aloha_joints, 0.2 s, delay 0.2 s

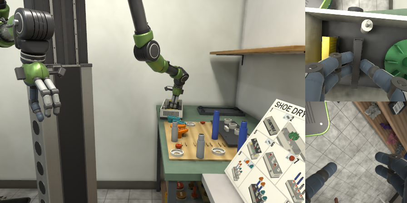R joints -1 -46 139 0 -111 1, 199 -219 239, 37 0 -93, 93 0 37, 60, tips 0 -39 145, 12 38 146, -12 38 146. L joints 89 13 60 -36 -51 -135, 19 686 67, -15 -15 -98, -52 85 -5, 8, tips 0 13 145, 12 -12 147, -12 -12 147. Torso joints 839. Base. Camera 784 -475 396, -62 76 -21, 78 63 1
[1.551, 0.225, 1.054, -0.628, -0.888, -2.350, 0.07, 0.000, 0.013, 0.145, 0.012, -0.012, 0.147, -0.012, -0.012, 0.147, -0.012, -0.799, 2.423, 0.004, -1.943, 0.012, 0.47, 0.000, -0.039, 0.145, 0.012, 0.038, 0.146, -0.012, 0.038, 0.146, 0.839, 0.000, 0.000, 0.000]

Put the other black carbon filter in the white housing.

[1.534, 0.197, 1.181, -0.618, -0.996, -2.355, 0.14, 0.000, 0.018, 0.145, 0.012, -0.017, 0.147, -0.012, -0.017, 0.147, -0.010, -0.798, 2.423, 0.004, -1.943, 0.011, 0.48, 0.000, -0.040, 0.145, 0.012, 0.037, 0.146, -0.012, 0.037, 0.146, 0.839, 0.000, 0.000, 0.000]
